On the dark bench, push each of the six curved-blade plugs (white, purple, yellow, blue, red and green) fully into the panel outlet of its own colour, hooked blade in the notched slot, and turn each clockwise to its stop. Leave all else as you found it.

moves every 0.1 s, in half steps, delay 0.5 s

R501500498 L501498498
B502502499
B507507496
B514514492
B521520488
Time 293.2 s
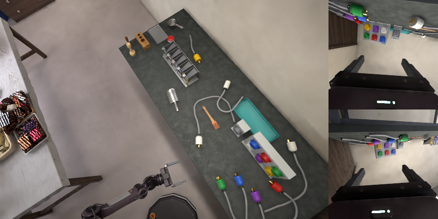C571 R543817135559507581419499559110e466744058 L493802243594507534466511593110e382741189

B527526484
B533532481
B538537479
B542540477
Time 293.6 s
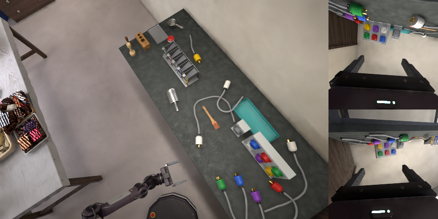C571 R544816136559507580420499560110e466744060 L494801244594507533467511594110e382741191

B545543474
B548545473
B549546472
B549546472
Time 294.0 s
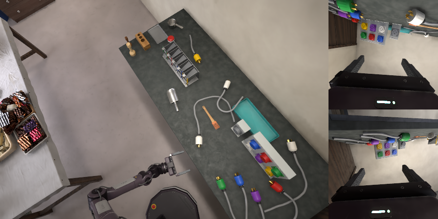C571 R546817150563507577423499564110e464744075 L502801261596507528471511595110e387741210

B547545473
B545543475
B542540476
B539537478
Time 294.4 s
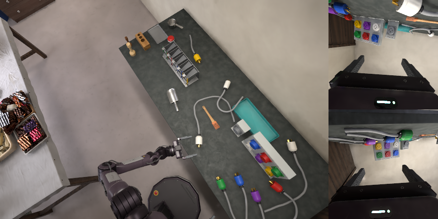C571 R550816171569507572428499570110e463744102 L516802285598507520479511597110e397741242

B534532481
B528527484
B522521487
B515515491
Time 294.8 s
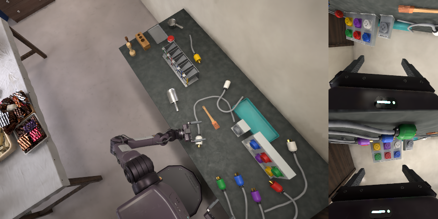C571 R557817192575507566434499575110e465744131 L532802309599507512487511599110e410741276

B508508495
hold
hold
hold
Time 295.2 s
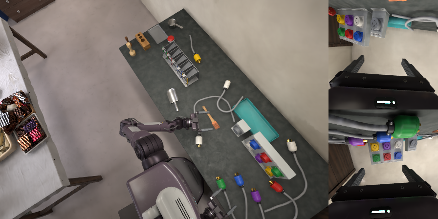C571 R563817206579507561439499579110e467744151 L545802324600507506493511599110e421741300

hold
hold
hold
hold
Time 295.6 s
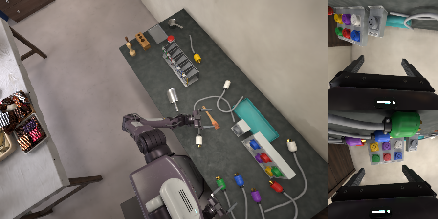C571 R564817208579507560440499580110e468744157 L547802326600507505494511599110e425741306

hold
hold
R507490498492496498500 L500488494496498507500
R515480501483490494500 L502478494489494513500
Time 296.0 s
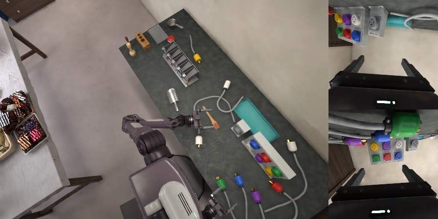C571 R564817208579507560440499580110e468744157 L547802326600507505494511599110e425741306

R521472501477486493500 L504470493483492520500
R525468502472484491500 L505464491480490523500
R527466501470484490500 L504460489479488525500
R529466501470484488500 L504460489479488525500
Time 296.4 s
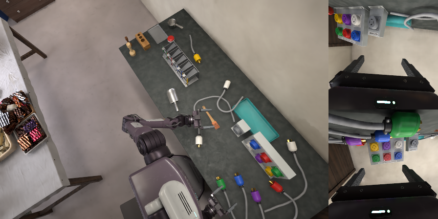C571 R564817208579507560440499580110e468744157 L547802326600507505494511599110e425741306

R529466501470484488500 L504460489479490525500
R527466502470482490500 L504460489479490525500
R527466501470482490500 L502460488479490525500
R527466501470484490500 L502460488479490525500
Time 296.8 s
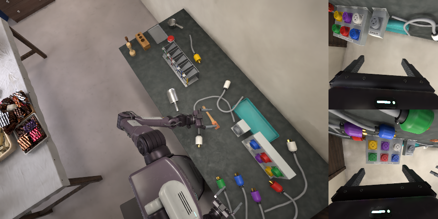C571 R569810209573515567432518571110e467743153 L548795325596524510484523596110e420735309

R527464501472484491500 L502460486479490525500
R528464499470484490500 L502460486479490525500
R528466499470484490500 L502460486479490525500
R527466501470482490500 L502460488479490525500
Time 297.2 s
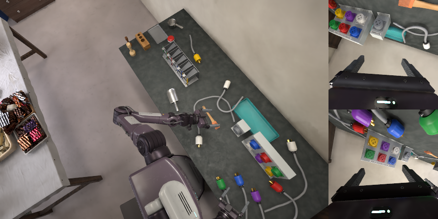C571 R575803210565526571426539554110e469741146 L549786323589544512471534590110e417726314

R528466499470482490500 L501464490482490522500e541486541
R530466497470484490500 L499470491480486517500
R528466499472484491500 L498482493460462506500
R526464498472484489500 L497494497440436497500
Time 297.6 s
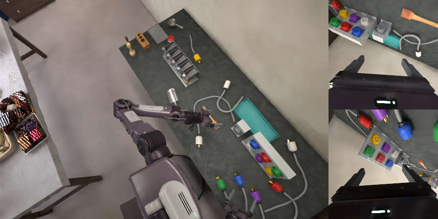C571 R582795210559538571424555533110e473741139 L549777320578562510457540581110e420720322

R524464497470482488500e566502465 L497500497430422494500
R526464498470482490500 L497500497429420491500
R530466497470484490500 L499498497429420491500
R530466497470484490500 L499500497429422491500
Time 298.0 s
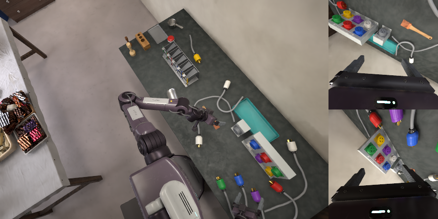C571 R588788210553551568425566509110e482743132 L550770319567574507442546568110e428716330

R528466499470482490500 L501500498429420491500
R526464498470484490500 L498500499429420491500
R524468497473486491500 L498498499429422491500
R518474497476482490500 L496498499429420491500
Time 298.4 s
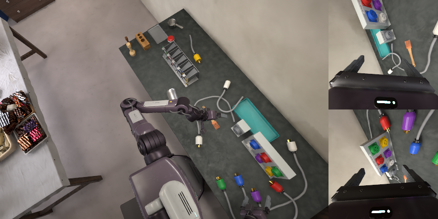C571 R594780210549562562431571483110e496744125 L549770318566574507426567496110e428726325

R509486497467460472500 L499498497429420491500
R501494498457434457500 L499498497434426491500
R496498499453422451500 L496498499460454495500
R496500499452420448500e529452470
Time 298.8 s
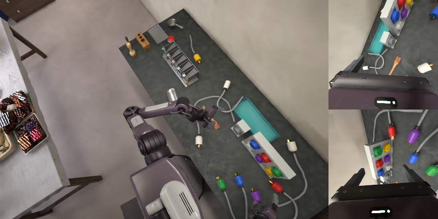C571 R601773210547572552440569459110e516743120 L549770318567574507455548424110e429736317

R498500499452420448500
R498498499452420448500 L498500499500500500500
R498498499452422448500
R498498499455428451500
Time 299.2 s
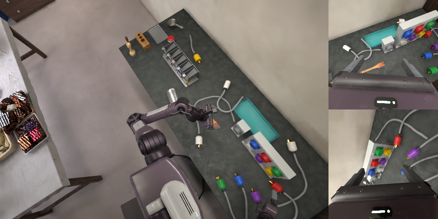C571 R603770209546575548479562424110e528738116 L549770318567574507508502400110e432744309

R498498499474454470500
R496498499493484489500
R497500497499498497500
hold
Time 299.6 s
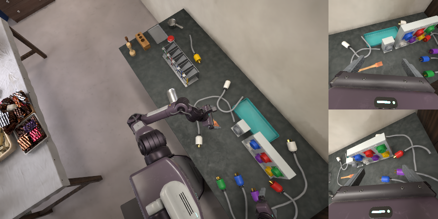C571 R603770209546575548548524416110e534727110 L549770318566574508511500401110e432745308

hold
hold
hold
R496498499
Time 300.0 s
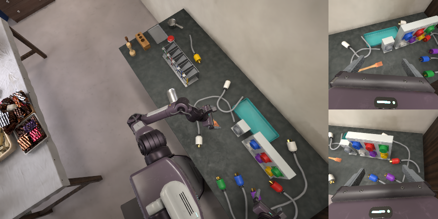C571 R603770209546575548572500431110e537721107 L549770318566574508511500401110e432745308

L496498499
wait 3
R498502499 L498504499
R498516499e504514499 L498518499e504520501
R496532499e504532499 L498534499e504538501
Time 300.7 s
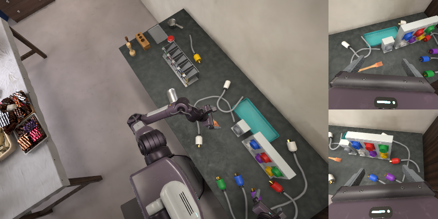C571 R603770209546575548572500431110e537721107 L549770318566574508511500401110e432745308

R496542499e502542501 L498542499e502544501
R498540499e502542501 L497540501e502542501
R498534499e504538501 L497534501e504540506
R498518499e504524501 L498518499e504524506
R498504499 Le503508503
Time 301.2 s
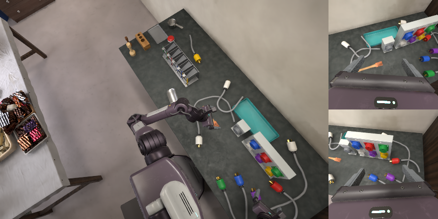C571 R603772209546575548572500431110e537722107 L549772318566574508511500401110e432746308

hold
L496500499
hold
L498500499500500500464
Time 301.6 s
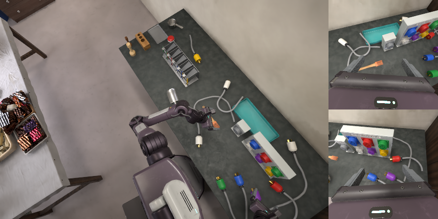C571 R603781209546575548572500431110e537731107 L549781318566574508511500401110e432756308

L498502499500506500500
L495502496500512500500
L492508491499520502500
L488518486499530502500
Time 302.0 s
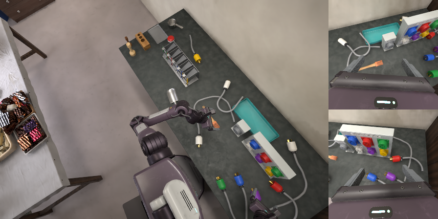C571 R603782209546575548572500431110e537732107 L549782318566574508511500401110e432757308

L484526484499534502500
L484526484501534503500
L485526482501534503500
L483528482501534503500
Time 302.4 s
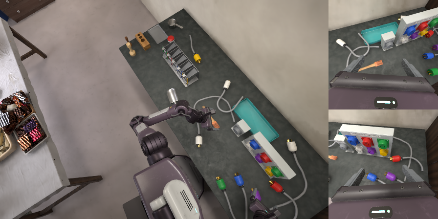C571 R603782209546575548572500431110e537732107 L549782318567574505507500400110e432756309

L481530481501534503500
L481530481501534503500
L479532480501534503500e505472535
L479534480501534503500e506468540
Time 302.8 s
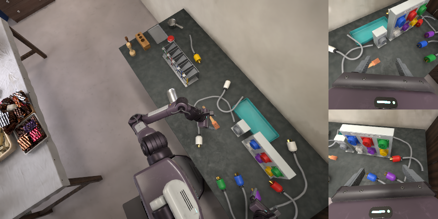C571 R603782209546575548572500431110e537732107 L547786315565575491486500401074e431754311

L478534482501534503500
L478534482501534503500
L477534480501534503500e520488523
L477534480501534503500e521480532
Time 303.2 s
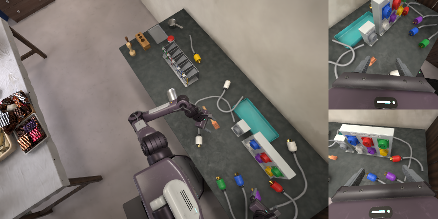C571 R603782209546575548572500431110e537732107 L543794311558577473457501410074e431751314

L477534482501534503500e524482529
L477534482502534501500e528488524
L477532482502534501500e530488525
L478532484503534503500e534490524
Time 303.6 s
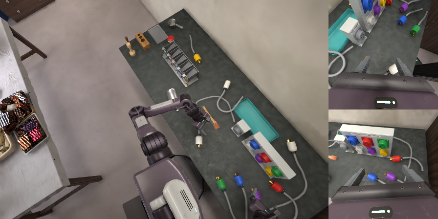C571 R603782209546575548572500431110e537733107 L538802307547579460435500424074e433747321

L478530484504534501500e537494521
L480530485504534501500e538496519
L480530485502534501500e541498516
L479526487502534501500e540500513
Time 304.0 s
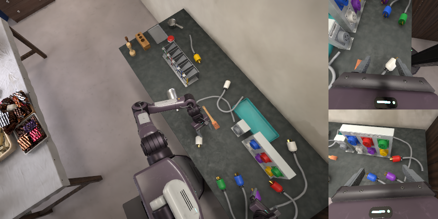C571 R603782209546575548572500431110e537732107 L534810303534580450417500444074e438743327

L481528487504534501500e541502509
L483530488504532501500e542502507
L484532491502528501500e540502507
L487536494502522501500e537504504
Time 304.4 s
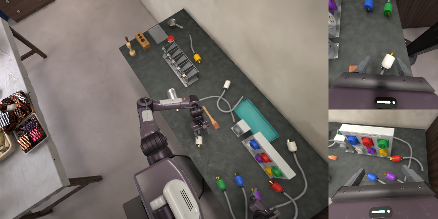C571 R603782209546575548572500431110e537733107 L529817299519581445405500468074e446741332

L493534496502516501500e531504502
L496530499502510501500e527500502
L496522501e518498504
L498508499501502498500
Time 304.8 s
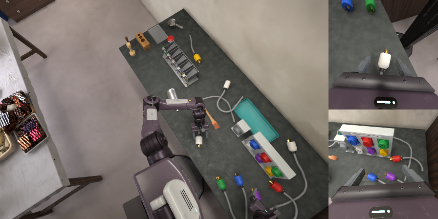C571 R603782209546575548572500431110e537732107 L525824297504582443400500493074e454741334

L498500499
hold
hold
L498508493
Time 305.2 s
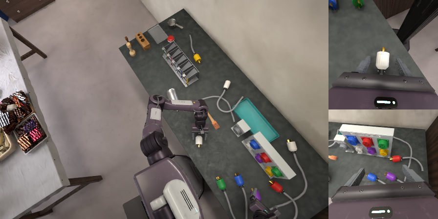C571 R603782209546575548572500431110e537732107 L524831296496583444400499506074e461741335

L497522482
L499536479
L498544480
L497544484
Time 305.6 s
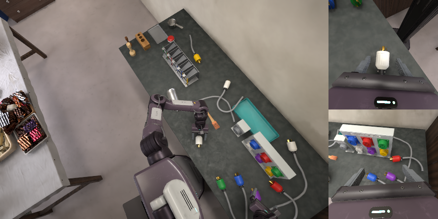C571 R603782209546575548572500431110e537732107 L524833296496583444400500507074e461741335

L498538493
L498530499
L499522502
L497512501
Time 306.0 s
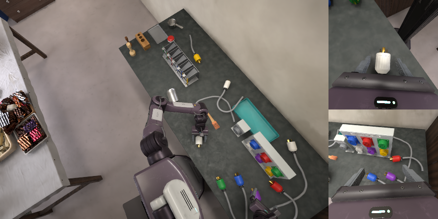C571 R603782209546575548572500431110e537732107 L524839293496583444400500507074e463743333

L498504499
hold
L498498499500500500460
L498498499500500500460
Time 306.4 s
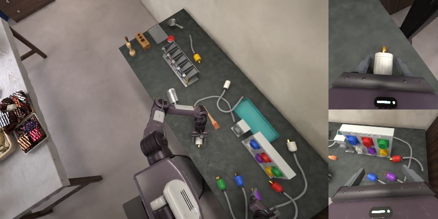C571 R603782209546575548572500431110e537732107 L524847291496583444400500507074e465747330

L500498500500500500460
hold
hold
L498500499500500500460
L498500499500500500460
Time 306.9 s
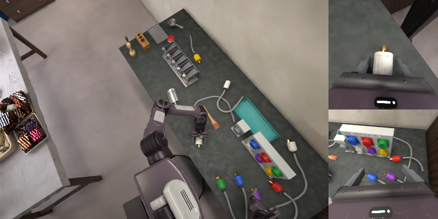C571 R603782209546575548572500431110e537732107 L524848292496583444400500507074e466748330

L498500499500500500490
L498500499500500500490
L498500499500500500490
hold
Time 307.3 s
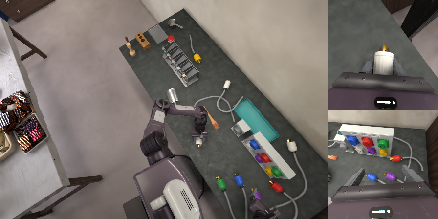C571 R603782209546575548572500431110e537732107 L524848292496583444400499507049e466748330

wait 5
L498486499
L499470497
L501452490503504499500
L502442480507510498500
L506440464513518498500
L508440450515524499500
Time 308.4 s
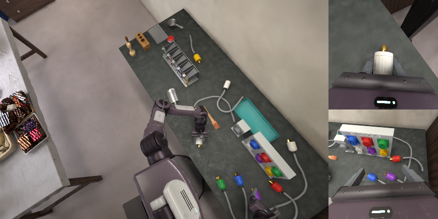C571 R603782209546575548572500431110e537732107 L524847292495583444400499507049e466748330

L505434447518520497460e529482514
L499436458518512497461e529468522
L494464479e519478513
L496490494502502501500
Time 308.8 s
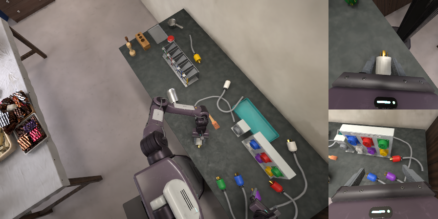C571 R603782209546575548572500431110e537732107 L524837289494585448401500512050e464745332

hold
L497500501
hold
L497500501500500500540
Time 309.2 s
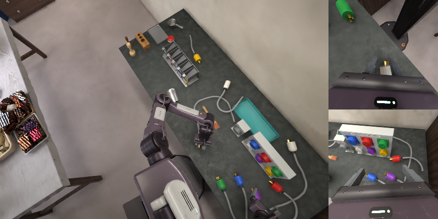C571 R603782209546575548572500431110e537733107 L525824279490591460403500525039e468741335

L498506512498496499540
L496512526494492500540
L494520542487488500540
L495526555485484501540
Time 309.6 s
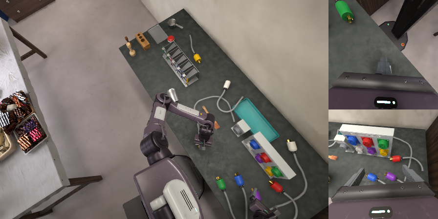C571 R603782209546575548572500431110e537732107 L525823279489591460403499525000e469740336

L495526555485482501540
L495524547485484499540
L496518537489488501528
L498510527494492500500
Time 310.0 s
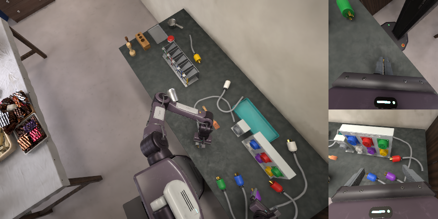C571 R603782209546575548572500431110e537732107 L525825282490590457402500521010e467739336

L498504512
L497502503
L498500499500500500500
hold
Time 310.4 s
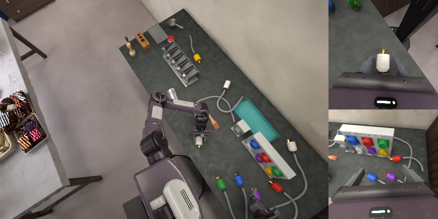C571 R603782209546575548572500431110e537732107 L524831293495585447401500510061e463738337

L499502497
L497514489
L497528478
L497538476
L498544480
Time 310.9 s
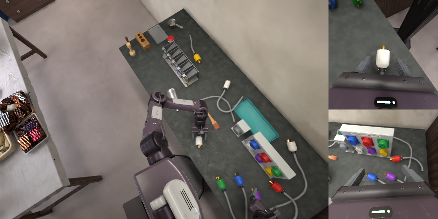C571 R603782209546575548572500431110e537732107 L524832297497583444400500506074e463737337

L497544489
L497538495
L498528499
L498518499
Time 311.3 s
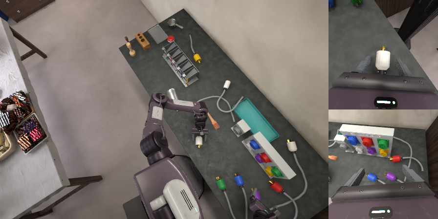C571 R603782209546575548572500431110e537732107 L524836294497583444400500506074e463739336

L498508499
L498502499
hold
L498498499500498500460
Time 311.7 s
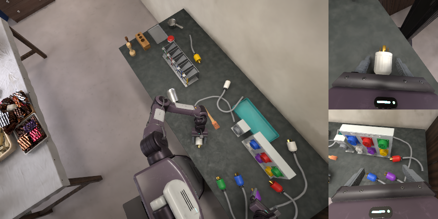C571 R603782209546575548572500431110e537732107 L524845292497583444400500506074e466744333

L498498499500498500460
L498500499500500500460
hold
L500498500500500500460
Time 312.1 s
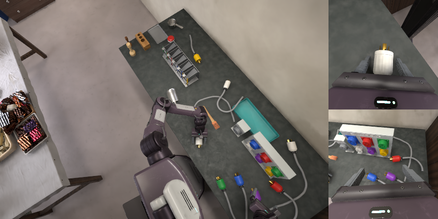C571 R603782209546575548572500431110e537732107 L524848292497583444400500507074e467745332

L500498500500500500460
L498498499500500500490
L498498499500500500490
L498498499500500500490
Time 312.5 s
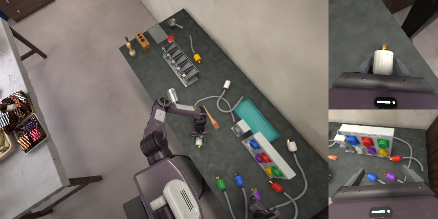C571 R603782209546575548572500431110e537732107 L524848292497583444400500506060e467745332

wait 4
L498484499
L499468497
L498452493503504499500
L501440485505510497500
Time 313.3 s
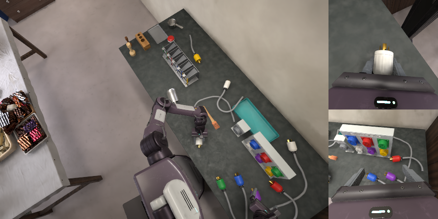C571 R603782209546575548572500431110e537732107 L524848292496583444400500506049e467745332

L506436470511516497500
L506436456515522499500
L502430448520522498500
L497424451521514499500
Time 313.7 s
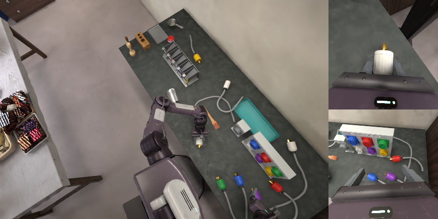C571 R603782209546575548572500431110e537732107 L524844291496583444400500506049e466744333

L488420458520504498500e517468518
L482420465518496495500e519452525
L479434474516494497500e516456522
L483452482509494499500e515470513
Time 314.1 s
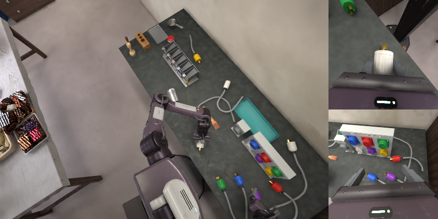C571 R603782209546575548572500431110e537732107 L525830284491588453402501519049e466740336

L492474491504496499500e511486506
Le506496502
hold
hold
